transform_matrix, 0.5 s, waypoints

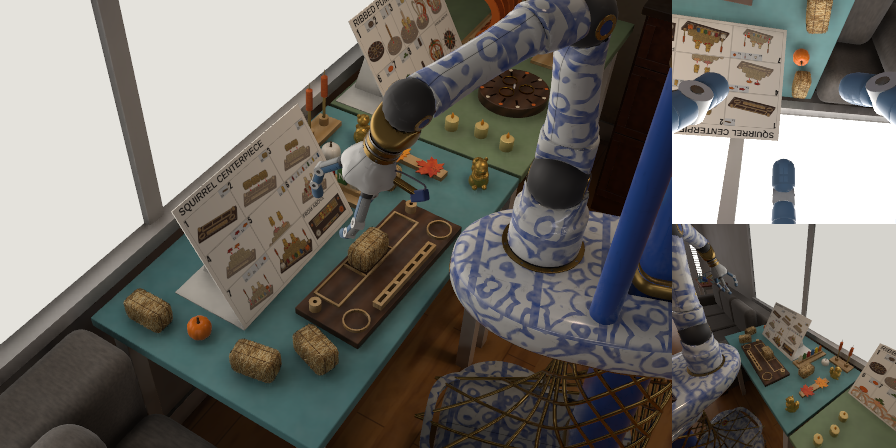R 401 238 428, 39 -6 -92, 59 78 20, 79, tips 0 -47 146, 41 24 146, -41 23 146. Base. Camera 163 1167 1320, 19 -69 -70, -97 -26 -1
matrix: -0.705 0.594 0.388 0.401 0.623 0.780 -0.061 0.238 -0.338 0.199 -0.920 0.428; gripper: 0.079; thumb: 0.000 -0.047 0.146; index: 0.041 0.024 0.146; middle: -0.041 0.023 0.146
base: 0.000 0.000 0.000

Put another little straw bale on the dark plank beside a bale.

matrix: -0.791 0.589 0.167 0.465 0.586 0.807 -0.067 0.270 -0.175 0.045 -0.984 0.260; thumb: 0.000 -0.048 0.146; index: 0.040 0.023 0.146; middle: -0.041 0.024 0.146
